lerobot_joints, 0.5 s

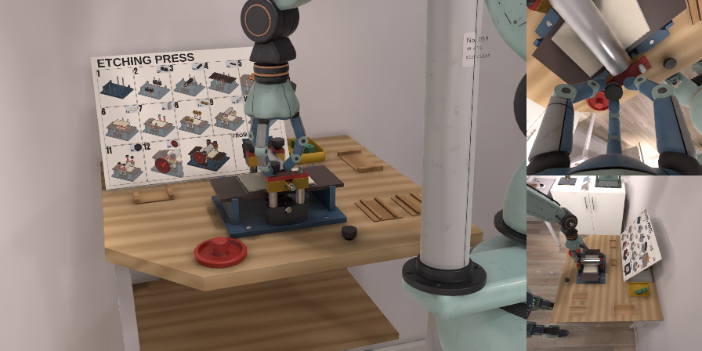R joints -36 23 112 -5 40 -161, 361 265 127, 0 0 -100, -94 -35 0, 31, tips 0 -22 147, 21 12 146, -21 12 146. Torso joints 308. Base. Camera -558 561 482, 89 -27 -36, -30 -95 -2
{"j1.pos": -36.0, "j2.pos": 23.5, "j3.pos": 112.2, "j4.pos": -5.1, "j5.pos": 40.2, "j6.pos": -161.0, "grip.pos": 22, "thumb_x.pos": 0.0, "thumb_y.pos": -22.3, "thumb_z.pos": 146.6, "index_x.pos": 21.1, "index_y.pos": 12.2, "index_z.pos": 146.4, "middle_x.pos": -20.7, "middle_y.pos": 11.6, "middle_z.pos": 146.4, "t1.pos": 307.5, "forward.pos": 0.0, "left.pos": 0.0, "turn_left.pos": 0.0}

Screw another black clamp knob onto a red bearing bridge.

{"j1.pos": -36.1, "j2.pos": 23.5, "j3.pos": 112.2, "j4.pos": -5.1, "j5.pos": 40.2, "j6.pos": -164.5, "grip.pos": 6, "thumb_x.pos": 0.0, "thumb_y.pos": -12.1, "thumb_z.pos": 143.0, "index_x.pos": 9.1, "index_y.pos": 4.6, "index_z.pos": 141.4, "middle_x.pos": -8.0, "middle_y.pos": 4.7, "middle_z.pos": 141.7, "t1.pos": 307.6, "forward.pos": -0.2, "left.pos": -0.1, "turn_left.pos": 0.0}
